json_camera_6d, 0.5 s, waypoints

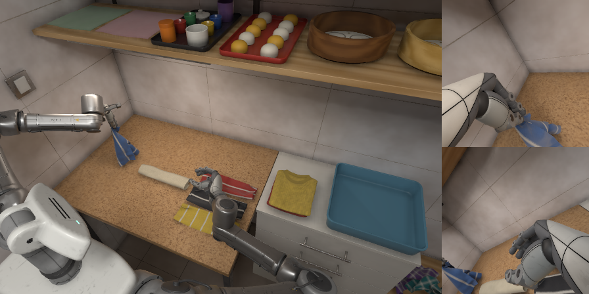R -99 117 1064, -80 -10 59, 52 -61 60, 29, tips 15 28 134, 26 73 136, 7 73 135, -11 43 71. L -497 -102 1249, 10 66 75, 42 65 -63, 0, tips 17 -44 134, 28 -52 135, 6 -59 133, -11 -47 60. Base. Camera 1806, -5 -72 -69
{"right": {"position": [-0.099, 0.117, 1.064], "rotation": [-0.301, -0.786, -0.541, 0.516, -0.611, 0.601], "gripper": 0.029, "thumb": [0.015, 0.028, 0.134], "index": [0.026, 0.073, 0.136], "middle": [0.007, 0.073, 0.135], "ring": [-0.011, 0.043, 0.071]}, "left": {"position": [-0.497, -0.102, 1.249], "rotation": [0.903, -0.377, 0.205, 0.416, 0.653, -0.633], "gripper": 0.000, "thumb": [0.017, -0.044, 0.134], "index": [0.028, -0.052, 0.135], "middle": [0.006, -0.059, 0.133], "ring": [-0.011, -0.047, 0.060]}, "base": [0.000, 0.000, 0.000]}

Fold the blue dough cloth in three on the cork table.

{"right": {"position": [-0.101, 0.118, 1.060], "rotation": [-0.301, -0.784, -0.542, 0.516, -0.612, 0.599], "gripper": 0.030, "thumb": [0.014, 0.027, 0.135], "index": [0.026, 0.073, 0.136], "middle": [0.007, 0.073, 0.135], "ring": [-0.011, 0.044, 0.071]}, "left": {"position": [-0.499, -0.101, 1.244], "rotation": [0.903, -0.379, 0.203, 0.416, 0.655, -0.631], "gripper": 0.000, "thumb": [0.019, -0.062, 0.128], "index": [0.023, -0.043, 0.131], "middle": [0.006, -0.056, 0.132], "ring": [-0.011, -0.047, 0.060]}, "base": [-0.098, -0.004, -0.004]}
